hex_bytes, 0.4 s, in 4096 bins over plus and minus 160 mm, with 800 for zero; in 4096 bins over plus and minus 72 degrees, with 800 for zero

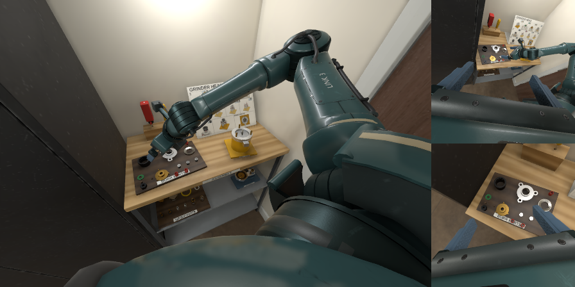R -180 342 367, -52 77 36, 48 -8 87, 110. L -308 -14 12, 12 60 79, 98 -21 0, 110. Base. Head -38 42. Camera 573, 0 67 74, 100 0 0

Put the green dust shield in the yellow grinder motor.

78A8369367A380D90A000800800800800800800000800800800800800
